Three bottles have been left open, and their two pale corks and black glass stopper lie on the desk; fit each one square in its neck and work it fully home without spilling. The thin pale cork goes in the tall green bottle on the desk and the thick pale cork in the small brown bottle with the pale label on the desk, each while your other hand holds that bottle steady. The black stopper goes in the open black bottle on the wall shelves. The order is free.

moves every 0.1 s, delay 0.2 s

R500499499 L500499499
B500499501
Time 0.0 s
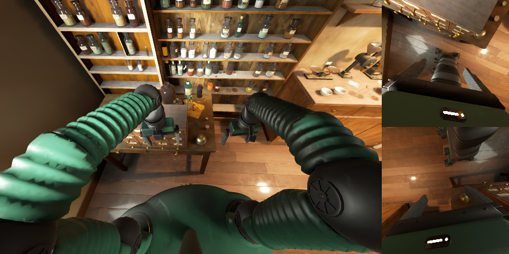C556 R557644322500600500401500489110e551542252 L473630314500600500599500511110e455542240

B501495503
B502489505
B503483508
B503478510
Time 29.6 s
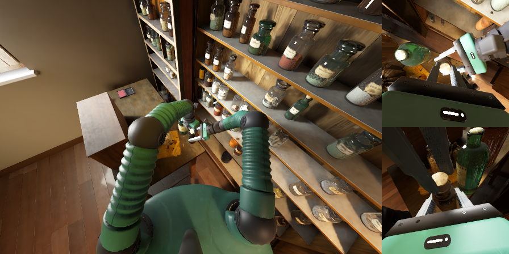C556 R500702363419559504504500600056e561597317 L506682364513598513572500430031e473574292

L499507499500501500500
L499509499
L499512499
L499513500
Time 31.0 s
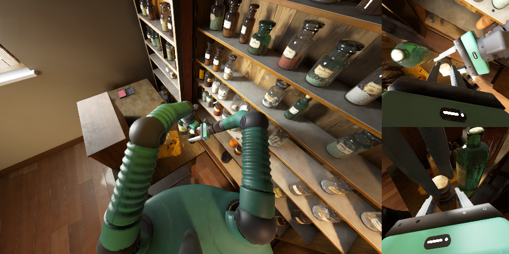C556 R500702364419559504505500600056e561597318 L506685365513598513571500430031e473575293

hold
L499497498
L498494498
R499498499 L495492497
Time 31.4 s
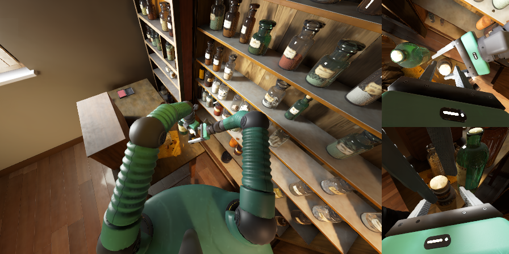C556 R500702363419558504505500600083e562597317 L506685364514598513571500430052e473575293

R500496499 L488489493500498500500
R501492499 L478487487499494500508
R503483498 L466488480498488500500
R504472497 L456491474497482500500
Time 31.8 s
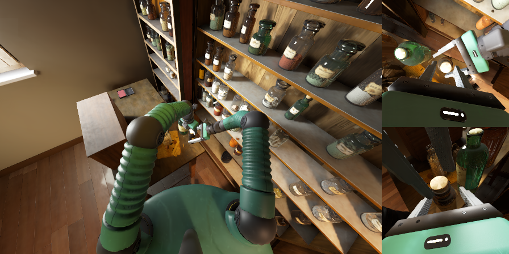C556 R500702363419558504505500600083e561597317 L504682363513598514572500430052e472573291

R504460496500498501500 L451495471497476500500
R502452495499496502481 L448498470496472500500
R499447490499492504500 L448501470495470500500
R495446486498488507500 L449504470495469500500
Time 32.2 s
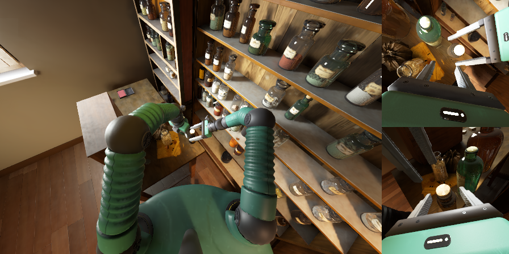C556 R502694363419558504505500600083e562589314 L490679355511598514584498445060e466563284

R490447480498485509500 L449506470495469500500
R487450475498483511500 L449508470495470500500e494495495
R484458468497483512500 L450511470495470500500e494499499
R482467465497483511500 L451515471496470501500
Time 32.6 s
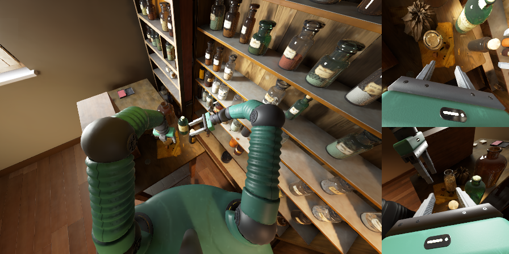C556 R501670358415551490489502599064e562579309 L467681342505599511600495492060e461558279

R482482465498484510500e493507506 L452520472496469501500
R484494469498485510500 L455523473495470500500
R489504478498489507500 L460528476495471500500
R494506487499493504500 L466530480496474500500
